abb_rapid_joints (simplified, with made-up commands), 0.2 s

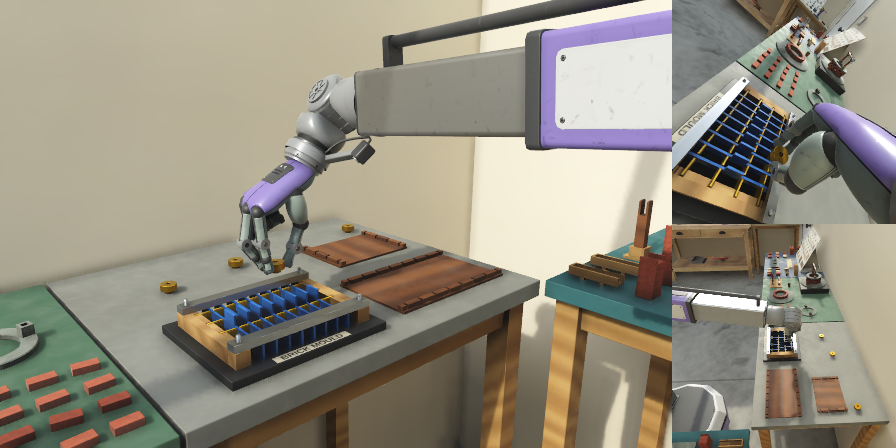R joints -2 85 242 37 -86 -94, 751 137 77, 0 0 -100, -4 100 0, 18, tips 15 30 121, 24 63 123, 6 63 123, -8 28 66, -17 31 57. Torso joints 697. Base. Camera 68 440 337, 83 -49 -27, -51 -86 -1
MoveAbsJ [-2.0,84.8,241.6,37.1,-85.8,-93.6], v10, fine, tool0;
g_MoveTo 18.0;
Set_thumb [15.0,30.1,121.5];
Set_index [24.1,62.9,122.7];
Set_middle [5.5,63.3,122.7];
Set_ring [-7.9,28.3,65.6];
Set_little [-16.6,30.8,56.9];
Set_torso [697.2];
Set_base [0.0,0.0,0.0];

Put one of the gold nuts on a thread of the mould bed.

MoveAbsJ [-3.7,84.7,240.1,37.1,-90.5,-99.8], v150, fine, tool0;
g_MoveTo 3.0;
Set_thumb [16.3,43.0,116.7];
Set_index [22.8,55.3,120.9];
Set_middle [6.0,57.3,119.6];
Set_ring [-8.1,28.3,64.0];
Set_little [-16.1,30.8,57.6];
